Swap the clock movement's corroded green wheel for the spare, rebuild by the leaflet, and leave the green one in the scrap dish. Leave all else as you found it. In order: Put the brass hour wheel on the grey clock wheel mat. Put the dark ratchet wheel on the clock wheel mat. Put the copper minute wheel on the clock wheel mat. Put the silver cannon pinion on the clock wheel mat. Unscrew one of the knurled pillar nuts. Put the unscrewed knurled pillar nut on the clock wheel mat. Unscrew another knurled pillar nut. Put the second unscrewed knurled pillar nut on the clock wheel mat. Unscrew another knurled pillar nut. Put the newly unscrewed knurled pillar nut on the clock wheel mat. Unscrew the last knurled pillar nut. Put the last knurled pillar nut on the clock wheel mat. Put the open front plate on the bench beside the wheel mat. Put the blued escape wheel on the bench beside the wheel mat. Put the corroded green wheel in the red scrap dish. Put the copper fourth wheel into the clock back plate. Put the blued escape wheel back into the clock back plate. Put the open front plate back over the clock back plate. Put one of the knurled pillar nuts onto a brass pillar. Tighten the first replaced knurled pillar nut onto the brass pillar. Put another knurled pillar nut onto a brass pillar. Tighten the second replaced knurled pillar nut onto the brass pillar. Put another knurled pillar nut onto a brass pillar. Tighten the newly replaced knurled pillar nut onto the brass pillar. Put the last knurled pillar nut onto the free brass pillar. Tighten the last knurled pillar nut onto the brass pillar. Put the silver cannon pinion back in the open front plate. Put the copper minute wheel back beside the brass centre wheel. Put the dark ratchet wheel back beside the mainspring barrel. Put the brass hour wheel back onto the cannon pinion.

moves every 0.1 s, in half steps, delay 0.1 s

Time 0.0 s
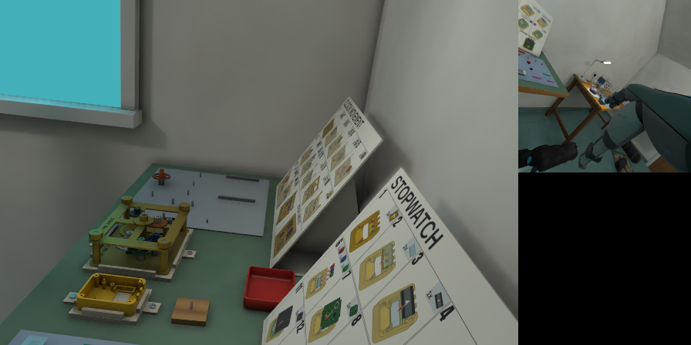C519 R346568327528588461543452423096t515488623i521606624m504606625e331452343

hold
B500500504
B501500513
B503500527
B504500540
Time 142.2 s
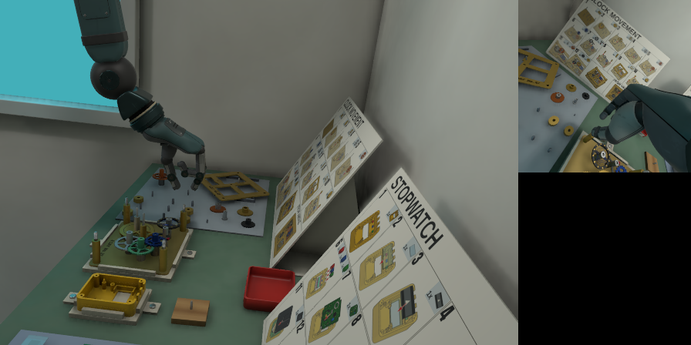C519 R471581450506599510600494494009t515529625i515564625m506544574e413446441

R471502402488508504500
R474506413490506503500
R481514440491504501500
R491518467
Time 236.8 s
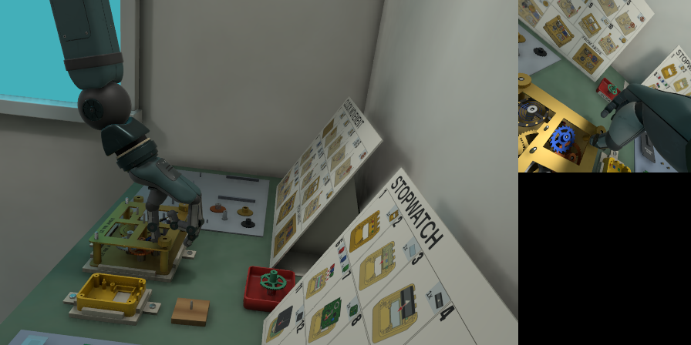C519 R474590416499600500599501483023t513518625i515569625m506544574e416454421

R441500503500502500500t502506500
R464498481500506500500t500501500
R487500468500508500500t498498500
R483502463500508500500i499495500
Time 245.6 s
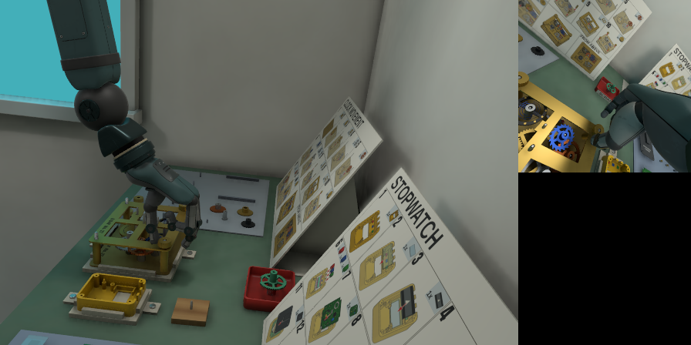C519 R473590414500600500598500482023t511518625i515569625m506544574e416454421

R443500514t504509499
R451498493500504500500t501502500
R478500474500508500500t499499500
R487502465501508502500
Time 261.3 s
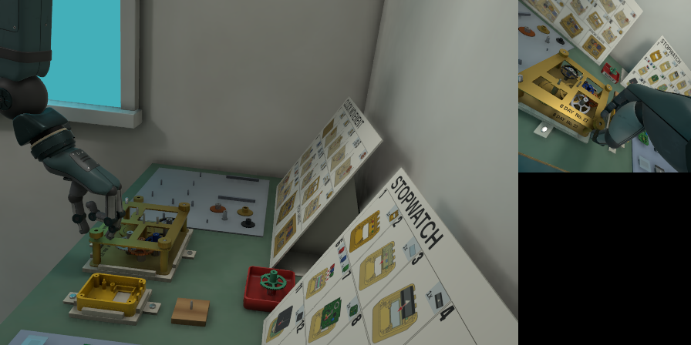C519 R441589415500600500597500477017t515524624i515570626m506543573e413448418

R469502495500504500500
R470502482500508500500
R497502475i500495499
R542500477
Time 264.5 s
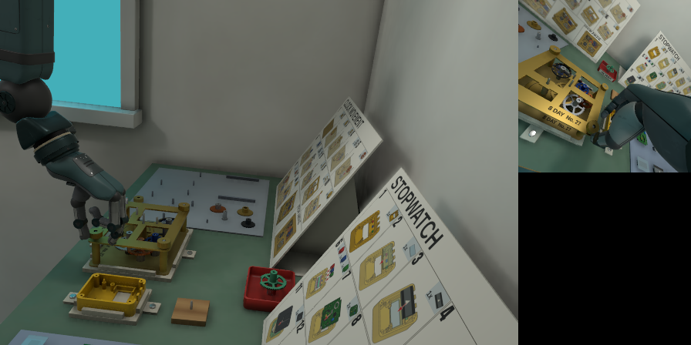C519 R444590412500600500597501475020t513521624i515568625m506543574e413449417

R501500532499492498500t507508500
R460498524t507511499
R443498507502502499500t504509499
R467500485502508499500t500501500
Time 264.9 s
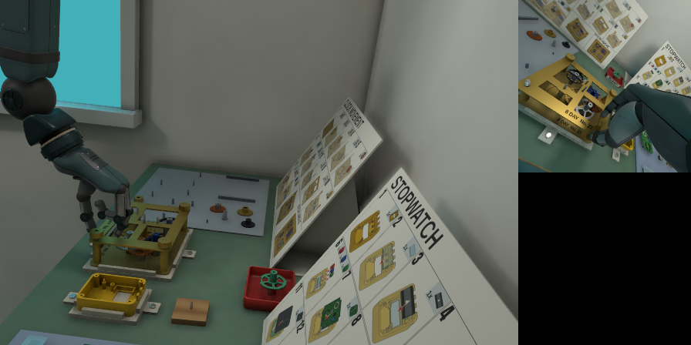C519 R444590419500600500598500481019t515522625i515569625m506544574e414449421

R485502469501510502500t498498500i500499500
R480502462500510503500
R497500468500508500500i500493499
R541500475500504500500i500492499
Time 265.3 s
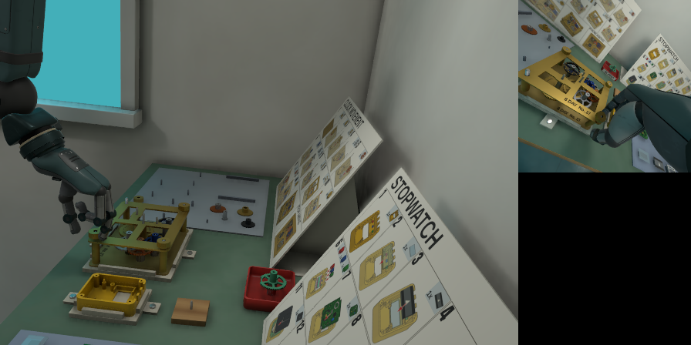C519 R437590414500600500597500475019t516525624i515575626m506544574e413449416

R559500492500498500500i500496500
R533500515500494500500i500499500
R514498529500490500500t501502500i500501500
R517500534500490500500
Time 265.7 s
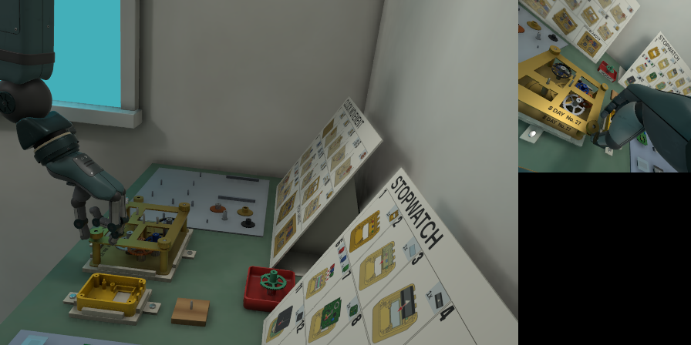C519 R444590413500600500597500475020t511521624i515568625m506544574e413449417

R501500532500492500500t507507500
R459500525t507511499
R443500507502502499500
R467500485502508499500t500501500
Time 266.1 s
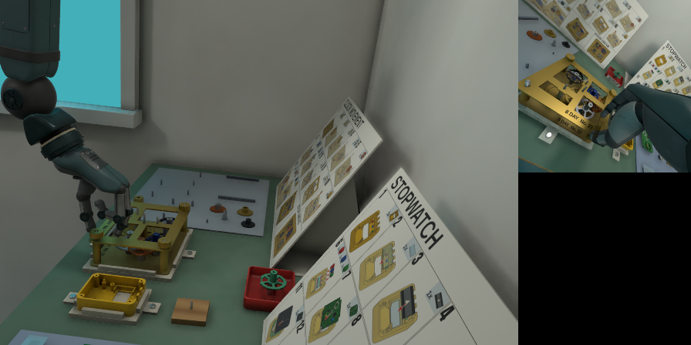C519 R442590419499600500598501481017t516524624i515569625m506544574e414449421

R485500469500510500500
R480502462500510500500t498498501
R498500467500508500500i499493499
R541500475t499499500i500491499
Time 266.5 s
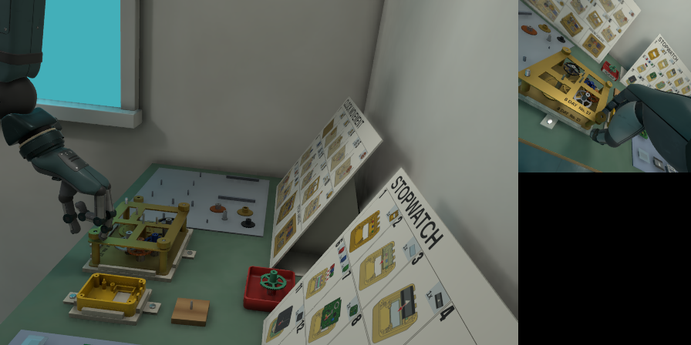C519 R437590414501600500597499475020t516525624i515575626m506544574e413449416

R559500492498498501500i500496500
R533500515498492501500i500499500
R514498529500490500500i500501500
R517500534500492500500t504505500
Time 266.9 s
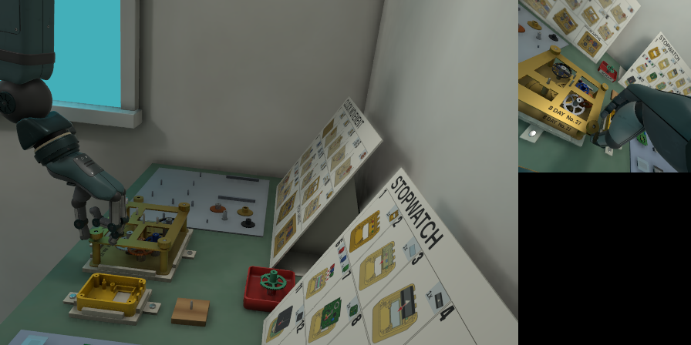C519 R444590412500600500597500475020t513520625i515568625m506544574e413449417

R501500532502494499500t506508499
R459500525t506511499
R443500507500500500500t503508499
R466498483500506500500t500501500
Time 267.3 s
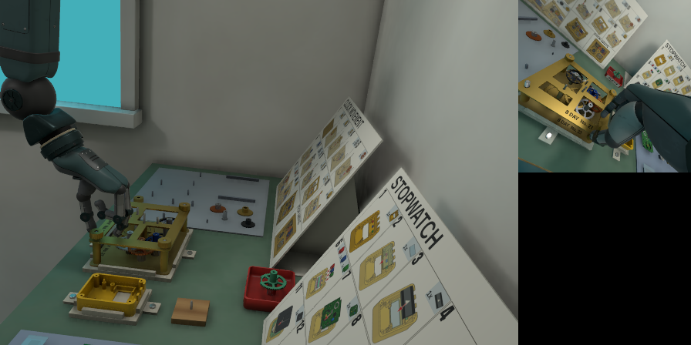C519 R442590419500600500598500481017t516525624i515569625m506544574e414449421

R485500469500510500500t499498500
R481502464500512500500
R497502468t499498500i499493499
R540500474i500491499
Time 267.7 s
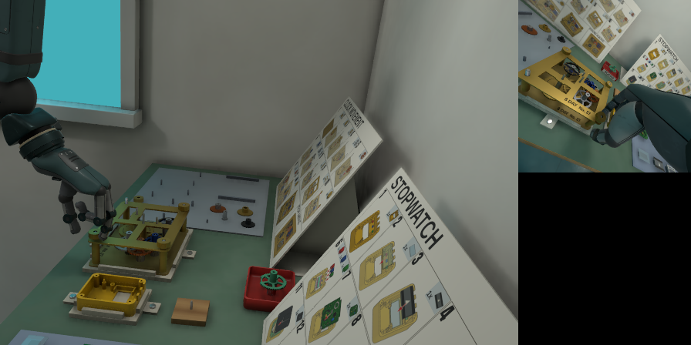C519 R437590414501600500597500475019t516525624i515575626m506544574e413449416

R557500491500498500500i500496499
R533500515500494500500i500499500
R515498531500490500500i500501500
R519498536500490500500t504504500
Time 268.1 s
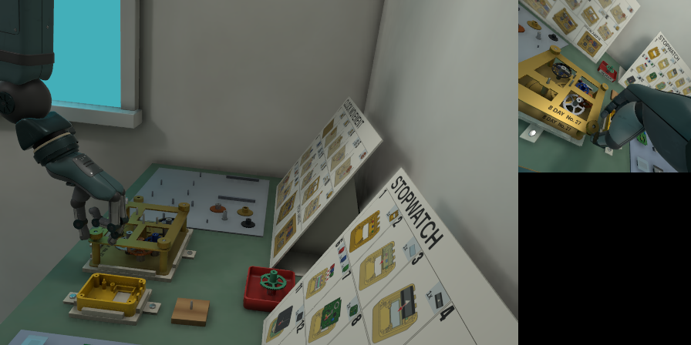C519 R444590412500600500597500475020t513521624i515568625m506544574e413449417

R501500532500494500500t506507500
R459500525t506511499
R443500507500502500500
R466498483500506500500t500501500
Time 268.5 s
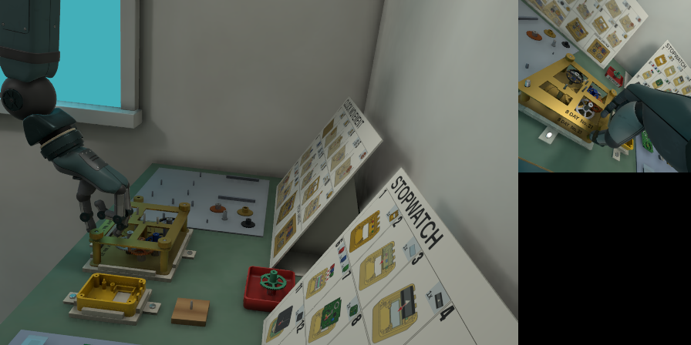C519 R442590419499600500598501481017t516524624i515569625m506544574e414449421

R485500469500510500500
R481502464500512500500
R477502472500510500500t499499500i500493499
R483500487i500491499
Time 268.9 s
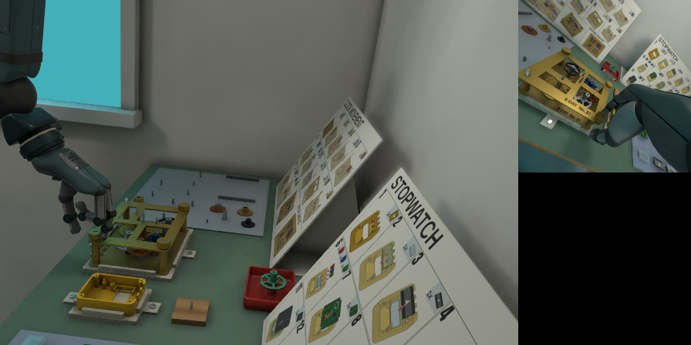C519 R437590414500600500597500475019t516525624i515575626m506544574e413449416

R495500496
Ri500495500
hold
Ri500498500
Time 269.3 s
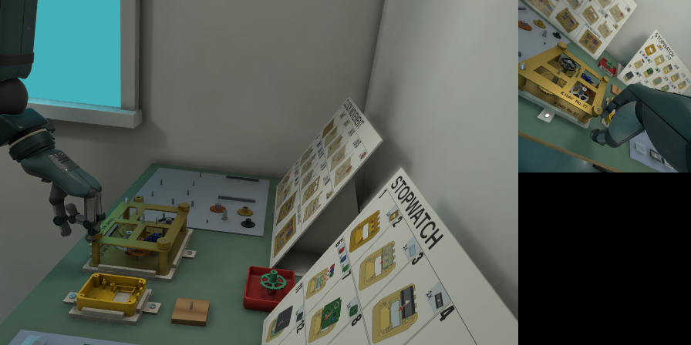C519 R435590413500600500596500473016t516525624i515567625m506544574e412449415

R506500498i500502500
R539500492i500503500
R566500489500498500500
R549500507500494500500
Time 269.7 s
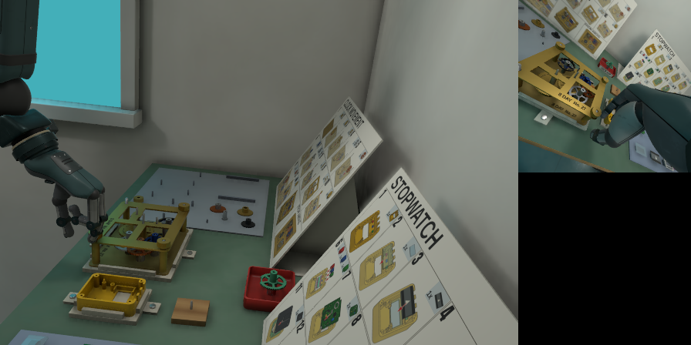C519 R438590412500600500596500473016t516525624i515567625m506544574e412449415

R520498528500490500500
R514498537500490500500
R515500534500492500500t506505500
R481500528t507509499
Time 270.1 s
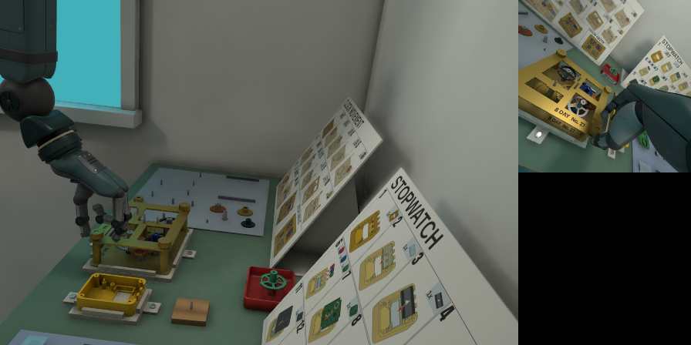C519 R445590416499600500598501479024t510517625i515569625m506544574e413449419

R444500518t505511499
R450500496500504500500t501504499
R478500474500508500500t499500500
R484500464500510500500
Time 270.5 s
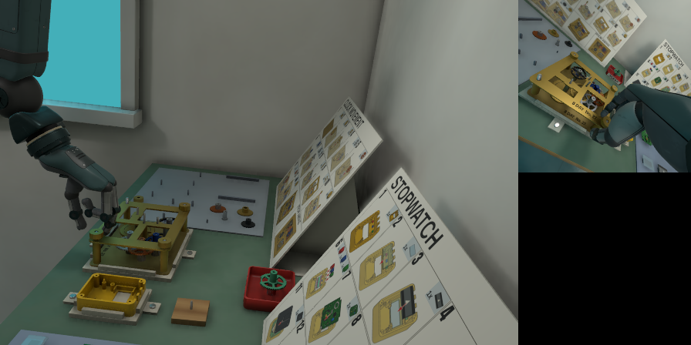C519 R438590419500600500598500480016t517526624i516571626m506544574e414449420

R483500466500510500500t498498500i499494499
R516500471i499492499
R556500482i500492499
R550500504501496502500i500498500
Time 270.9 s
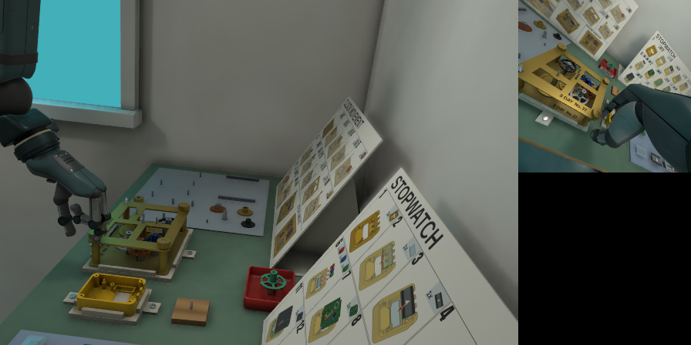C519 R438590412500600500596500474017t515525624i515570625m506544574e413449415

R520500525500492500500i500501500
R515498534499490498500t503503500
R515500534500490500500t506505500
R483500527t507509500
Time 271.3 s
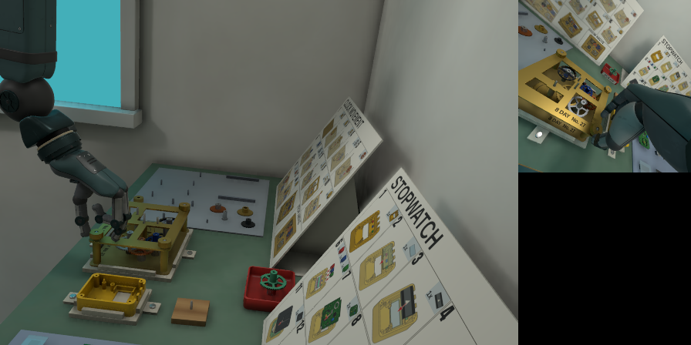C519 R444590416500600500598500479024t510518624i515569625m506544574e413449419

R445500515t505510500
R452500495502504499500t501504500
R480500475500508500500t499499500
R484502464500510500500t498498500i500497500
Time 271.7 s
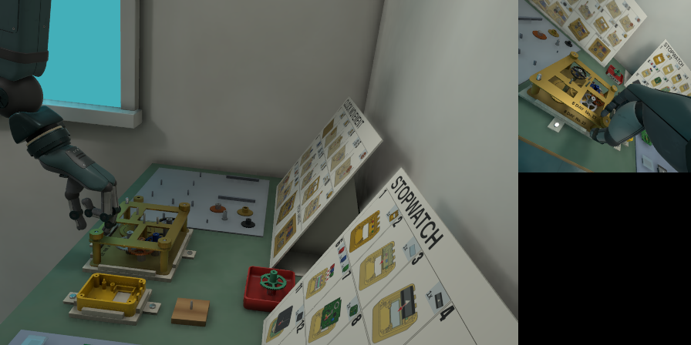C519 R438590419500600500598500480016t517526624i515571625m506544574e414449420

R481500464500512500500
R516500471i500492499
R556500482500500500500i500492499
R550500504498494501500i500498500
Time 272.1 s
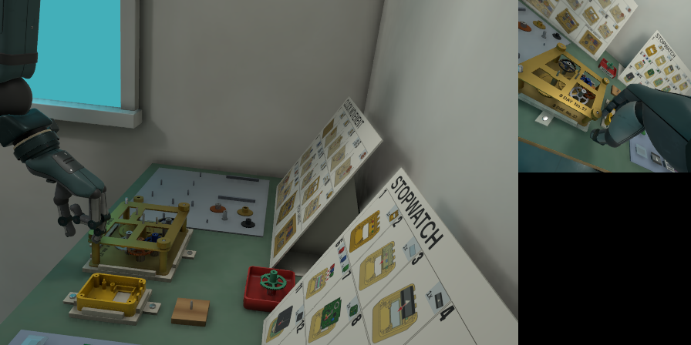C519 R438590412501600500596500473017t515525624i515570626m506544574e413449415

R520500525500492500500i500501500
R515498534500492500500
R515500534500492500500t506505500
R483500527499494498500t507508499
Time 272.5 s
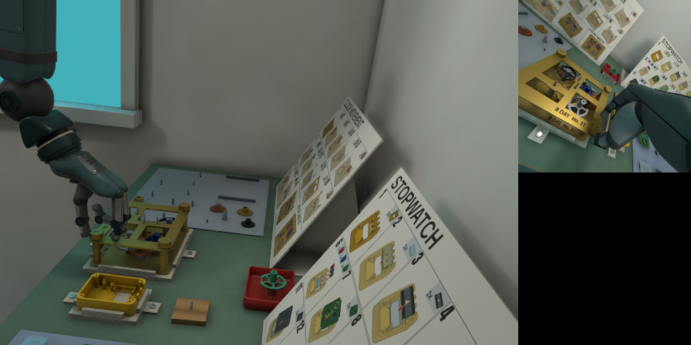C519 R444590416499600500598501478023t510518625i516569625m506544574e413449419

R446500517t505510499
R452498495500504500500t501504499
R480500475500510500500t499500500
R485502466501512502500t498498500
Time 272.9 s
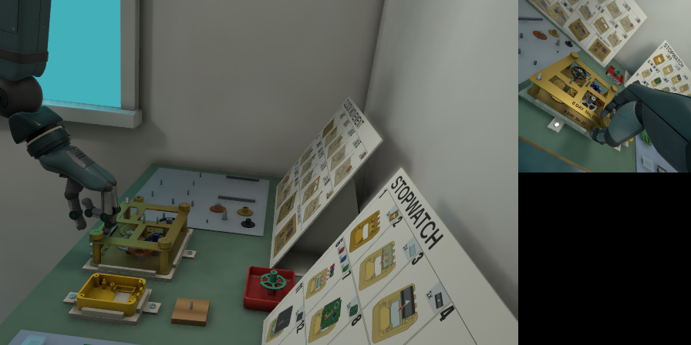C519 R438589419500600500598500480016t517526624i516571626m506544574e414449420

R481502464501512502500i499494499
R515500469i499492499
R556500482500500500500i500492499
R550500504500494500500i500498500
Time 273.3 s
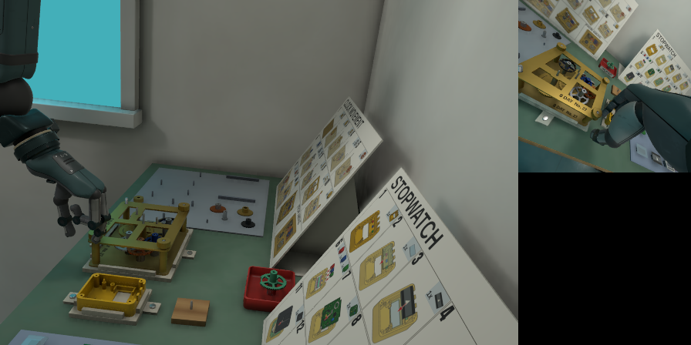C519 R438590412500600501596500473017t515525624i515570625m506544574e413449415

R520500525500492500500i500501500
R516498533499490498500
R515498534499490498500t506505500
R482500530t509509500
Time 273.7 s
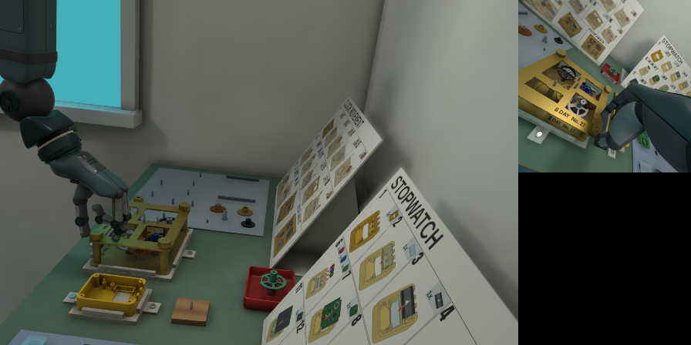C519 R445590415500600500598500479024t509518624i515569625m506544574e413449419

R446500517t506511499
R451500493500504500500t502504500
R478500474500510500500t499500500
R485502466501512502500t498498500
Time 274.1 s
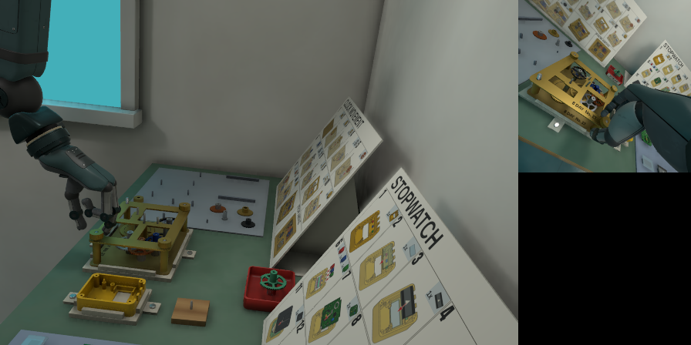C519 R438590419500600500598500480016t517526624i516571626m506544574e414449420

R483500463501512502500i499494499
R517500468i500491499
R556500482500500500500i500492499
R548500505498494501500i500498500
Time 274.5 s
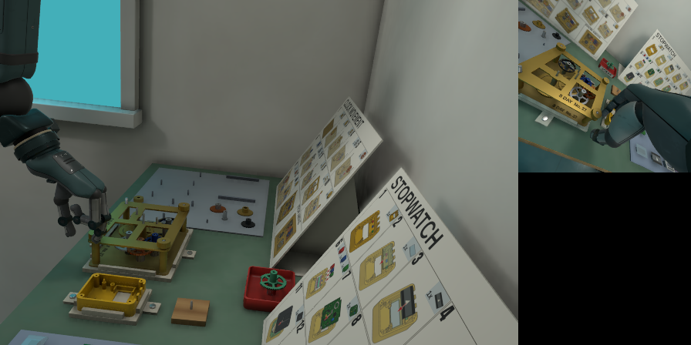C519 R438590412500600501596500473017t516525624i515570625m506544574e413449415

R520498525500492500500i500501500
R516498533499490498500
R515500534499490498500t506505500
R481500528t507509499
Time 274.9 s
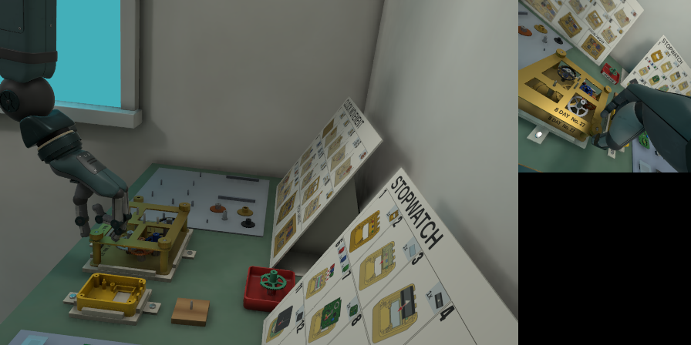C519 R445590416499600500598501479024t510517625i516569625m506544574e413449419

R446500517t505511499
R452498495502504499500t501504500
R480500475500510500500t499499500
R485502466501512502500i499498500
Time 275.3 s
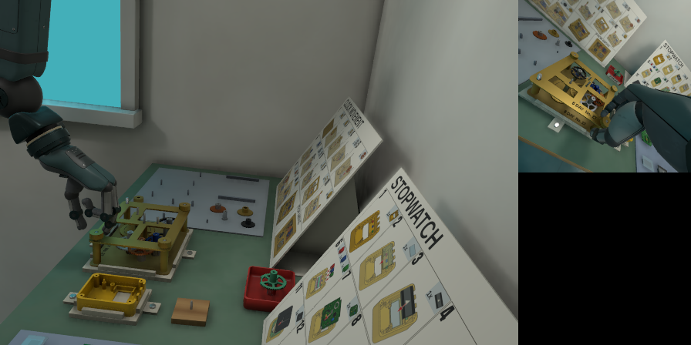C519 R438590419500600500598500481015t517526624i516570625m506544574e414449420

R481502464501510502500t498498500i498495499
R515500469i499492499
R556500482i500492499
R550500504500496500500i500498500
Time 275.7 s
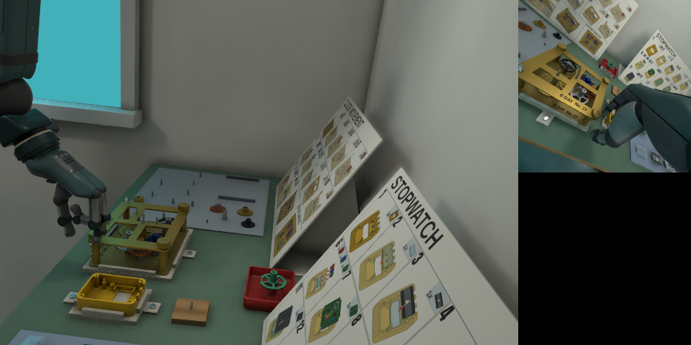C519 R438590412500600500596500474018t515524624i515571625m506543574e413449415

R516500523500492500500
R491498521t503503500i500501500
R479498512t505505500
R485500506t504504500
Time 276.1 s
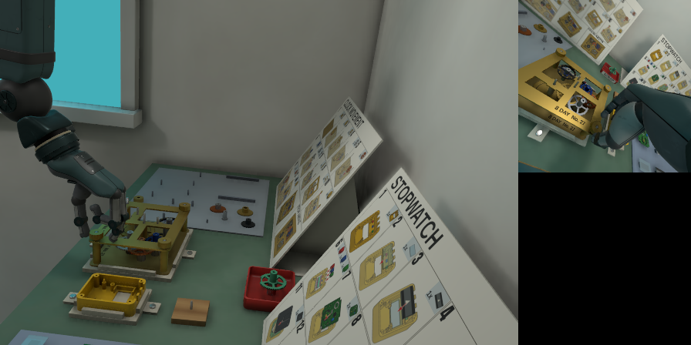C519 R443590415500600500597500477019t512522624i515569625m506543574e413449418

Rt501501500
hold
hold
R500486500
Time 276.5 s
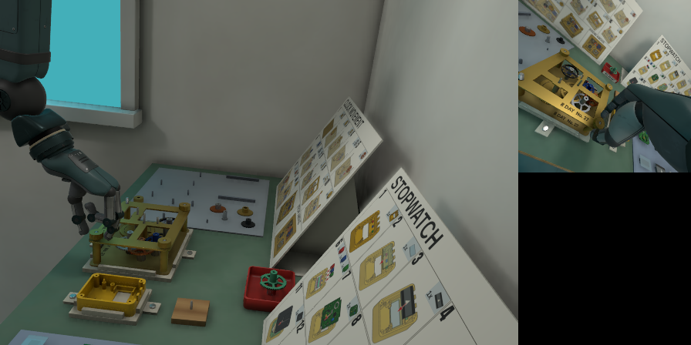C519 R441590416500600500597500477016t516525624i515569625m506544574e413449418

R500472503500498500500
R499462523500494500500
R502462548500486500500
R505474573500480500500
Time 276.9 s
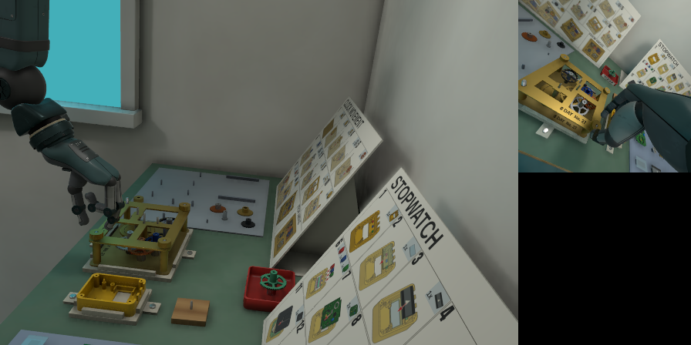C519 R441584417500600500598500479017t516525624i515569625m506544574e411444420

R505488593500474500500
R506496601500472500500
R506498604500472500500
R504500605501472502500
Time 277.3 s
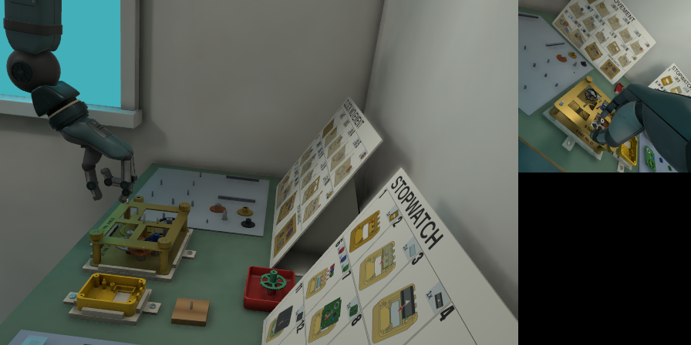C519 R442581435500600500600500497017t516525624i515569625m506544574e410440433

R506500607503472500500
R506500607502474499500
R506504607502474499500
R504512605500474500500
